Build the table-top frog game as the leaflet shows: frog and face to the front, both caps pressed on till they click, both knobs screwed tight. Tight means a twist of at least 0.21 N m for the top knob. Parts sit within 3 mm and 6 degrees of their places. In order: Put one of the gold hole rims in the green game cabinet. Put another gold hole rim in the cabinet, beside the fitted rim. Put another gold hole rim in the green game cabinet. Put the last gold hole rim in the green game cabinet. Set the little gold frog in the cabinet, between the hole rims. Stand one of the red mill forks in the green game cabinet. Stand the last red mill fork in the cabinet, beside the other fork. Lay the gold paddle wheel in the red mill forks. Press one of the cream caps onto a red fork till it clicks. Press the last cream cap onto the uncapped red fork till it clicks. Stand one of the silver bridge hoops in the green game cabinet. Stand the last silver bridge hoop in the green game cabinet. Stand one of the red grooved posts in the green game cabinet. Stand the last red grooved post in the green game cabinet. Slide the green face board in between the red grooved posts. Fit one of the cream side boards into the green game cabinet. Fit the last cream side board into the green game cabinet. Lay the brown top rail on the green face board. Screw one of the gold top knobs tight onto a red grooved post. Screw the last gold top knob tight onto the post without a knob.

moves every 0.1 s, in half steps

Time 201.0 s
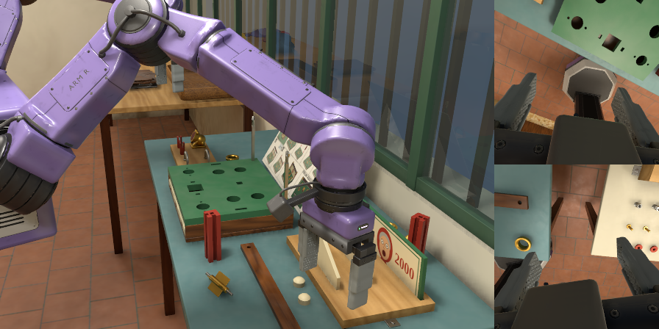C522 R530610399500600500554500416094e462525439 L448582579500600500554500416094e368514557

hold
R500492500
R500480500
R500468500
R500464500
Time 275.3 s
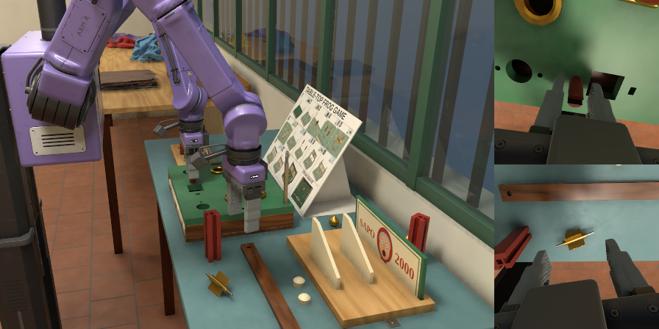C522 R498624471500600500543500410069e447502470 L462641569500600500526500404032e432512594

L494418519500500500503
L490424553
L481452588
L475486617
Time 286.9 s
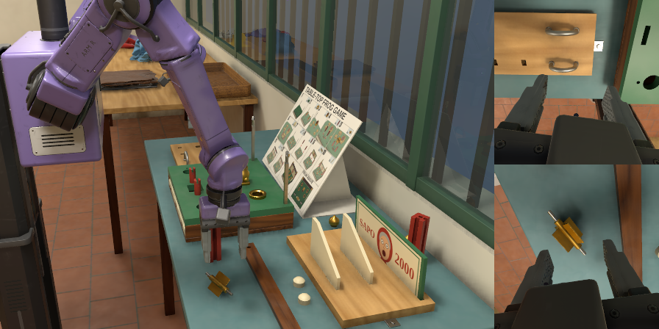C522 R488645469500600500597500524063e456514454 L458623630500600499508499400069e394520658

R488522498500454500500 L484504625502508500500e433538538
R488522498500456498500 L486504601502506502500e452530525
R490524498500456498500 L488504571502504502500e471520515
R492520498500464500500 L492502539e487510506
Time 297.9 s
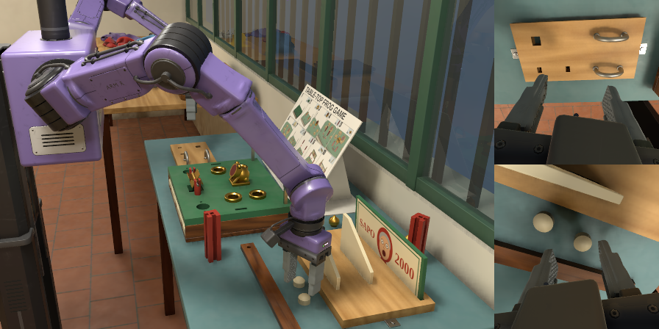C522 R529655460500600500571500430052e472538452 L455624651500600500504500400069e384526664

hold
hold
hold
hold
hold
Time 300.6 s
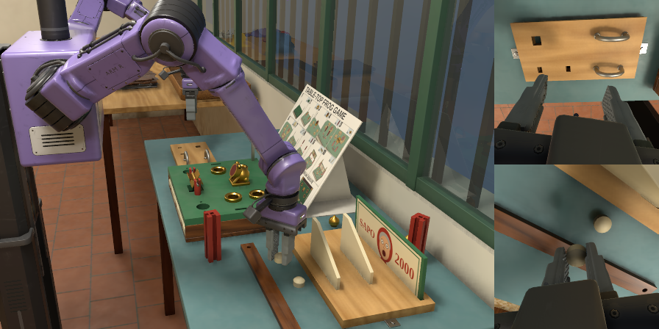C522 R516649479501600500585499447024e469527459 L455624651499600500504500400069e384526664

R426464610502464502500
R424464609502464502500
R423466611502464502500
R424468609500462500500
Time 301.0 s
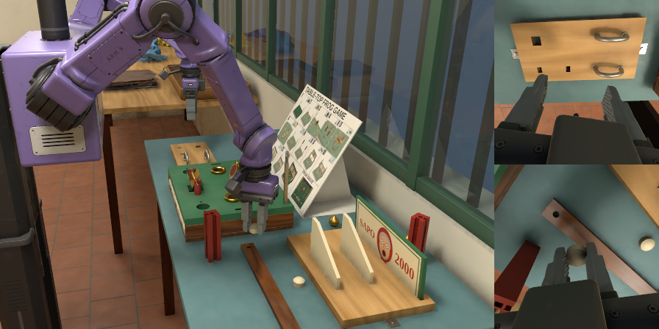C522 R503643499500600500594500467024e466518470 L455624651499600500504500400069e384526664

R426468610500462500500e481468555
R426468610500464500500
R426466610502464502500
R426468610502464502500
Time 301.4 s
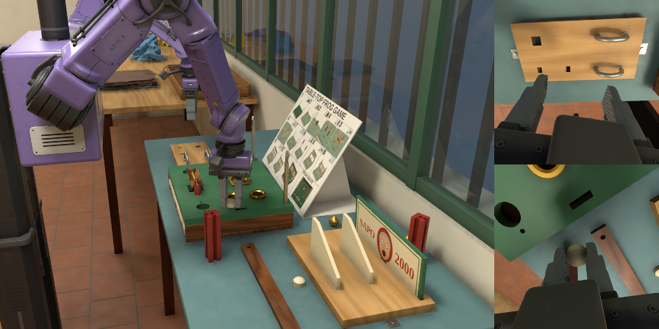C522 R489637519501600499599499490024e462512481 L455624651499600500504500400069e384526664

R426470610502464502500
R425474612502464500500
R425480612502464500500
R431488605502464500500
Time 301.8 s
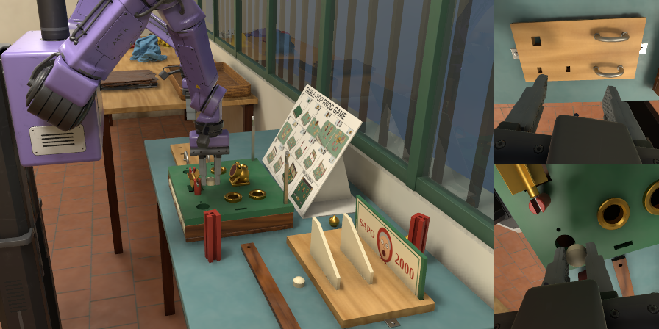C522 R476632538500600500599500512024e458509492 L455624651499600500504500400069e384526664

R445504581502472502500
R465516554502482502500
R482516527
hold
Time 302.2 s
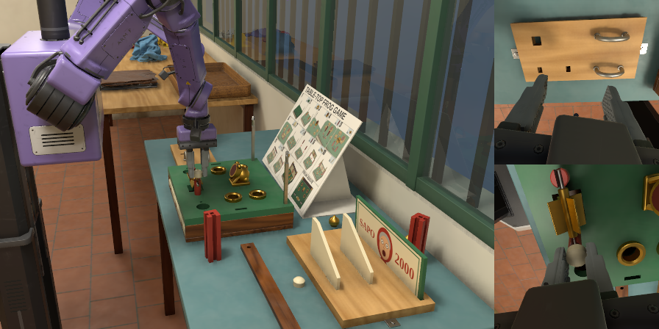C522 R468633550500600500597500526024e458511501 L455624651499600500504500400069e384526664

hold
hold
hold
R500502500
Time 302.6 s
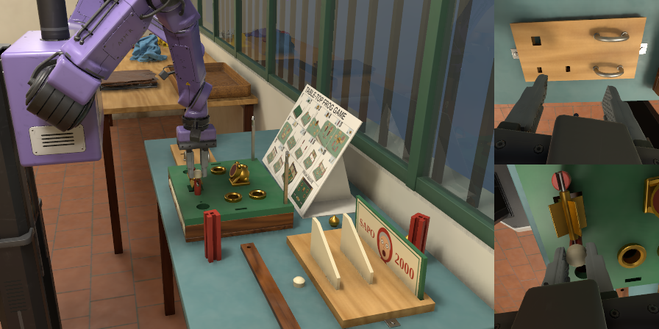C522 R468634550500600500597500526024e458511501 L455624651499600500504500400069e384526664

R500506500
R500512498
R498514498
R500514498
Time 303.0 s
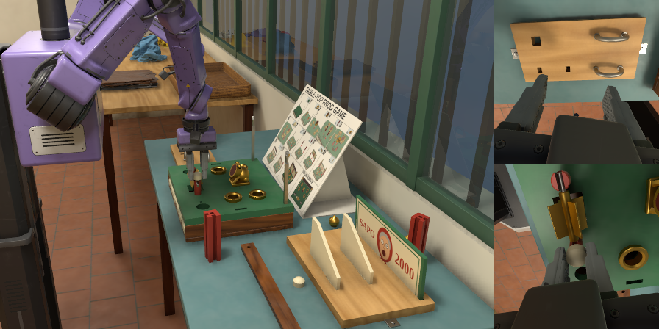C522 R468635550499600500597501526024e458512502 L455624651499600500504500400069e384526664

R500512500
R500512500500500498500
R500514500
hold
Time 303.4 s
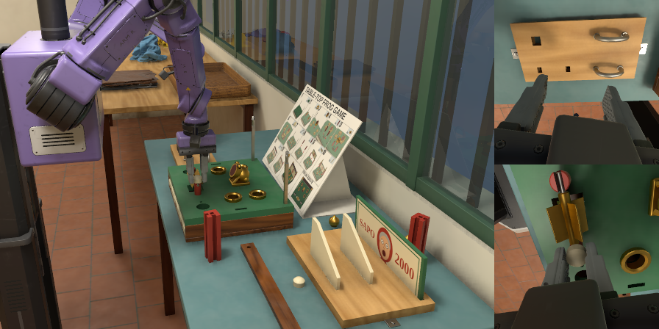C522 R468637550500600500597500526024e458513504 L455624651499600500504500400069e384526664

R500508500
hold
hold
R502500500
hold
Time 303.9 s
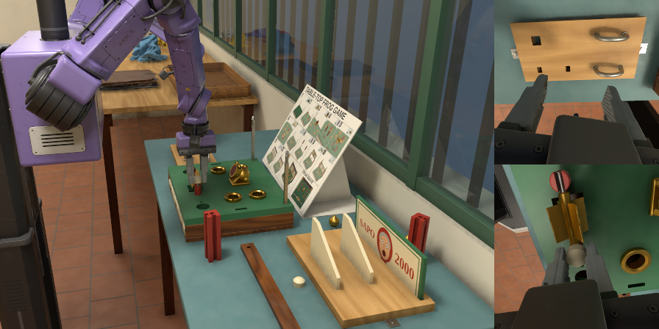C522 R468637550500600500597500526024e458513504 L455624651500600500504500400069e384526664

hold
hold
R500500500
hold
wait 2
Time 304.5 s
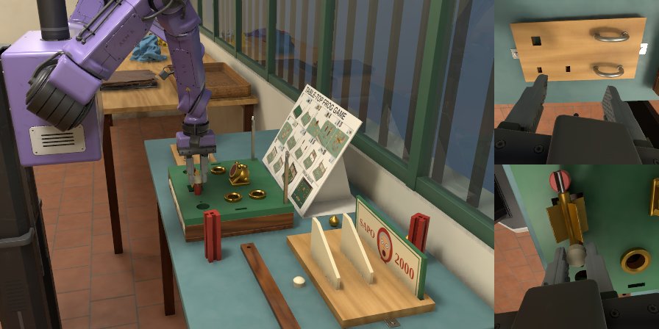C522 R468637550500600500597500526024e458513504 L455624651499600500504500400069e384526664

R500500500500500500515
R500504500
R500506500
R500506500
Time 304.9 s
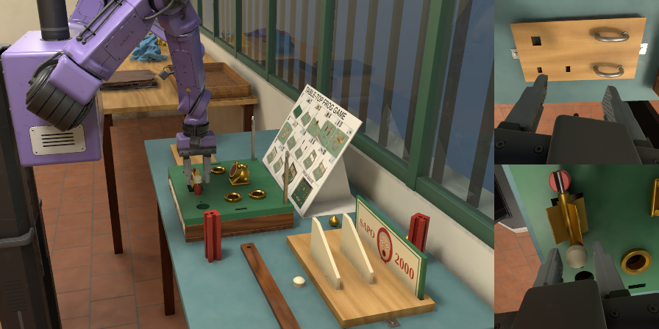C522 R468638550500600500597500526039e458513504 L455624651499600500504500400069e384526664

hold
hold
R500496500
R500480500
R505464493500496500500
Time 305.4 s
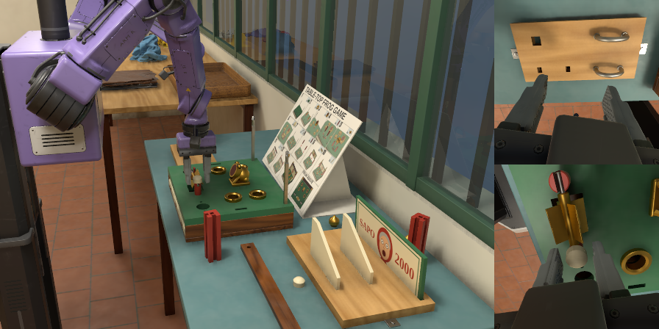C522 R468637550500600500597500526039e458513504 L455624651499600500504500400069e384526664

R522458470500486500500
R544466443500472500503
R562486422500462500500
R570504412500458500500
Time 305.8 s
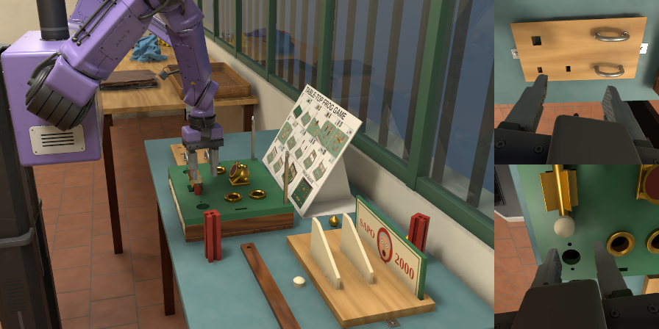C522 R474631542500600501592499539042e460511491 L454624651500600500504500400069e384526664

R571520406498456500500
R573524406498454500503
R573528408498454500500e530546408
R573528408500454500500e525550405
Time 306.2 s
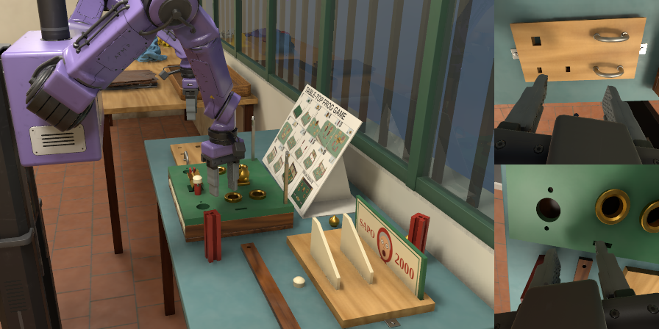C522 R487635525500600500577500563045e466517474 L455624651500600500504500400069e384526664

R573530406500456500500e518552410
R574532404500456498504e510552416
R573532406498456498500e505554422
R573530408498454498500
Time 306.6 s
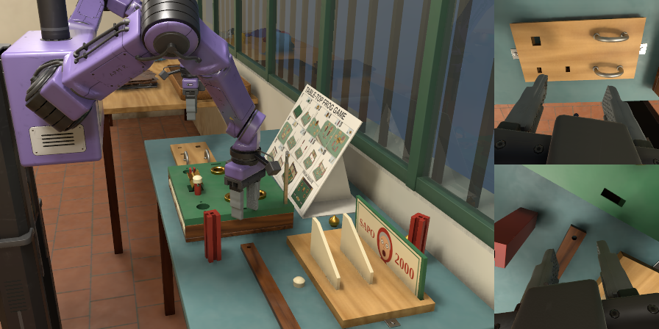C522 R501641508500600501557500582049e469527457 L455624651500600500504500400069e384526664

R573530408498454500500
R573532408500454500500
R573534408500456500500
R573534408500456498503
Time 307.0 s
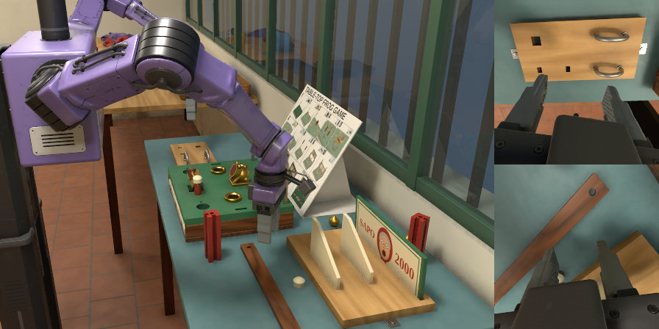C522 R514646492499600500531500595049e468537446 L455624651500600500504500400069e384526664

R573536410498456498500
R569536416498458498500
R554534433498466498500
R537528456500478498500
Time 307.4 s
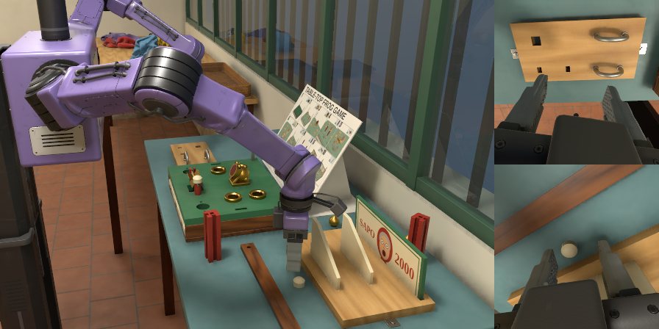C522 R526653476499600500505500600052e469547442 L455624651500600500504500400069e384526664

R518516479500488498500
R507506493
R502500500
hold
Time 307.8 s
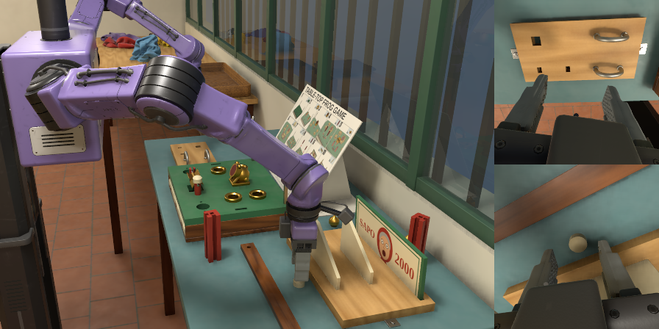C522 R528655473500600500500500600052e470549442 L455624651499600500504500400069e384526664

hold
R500516500
R500532502
R500544502
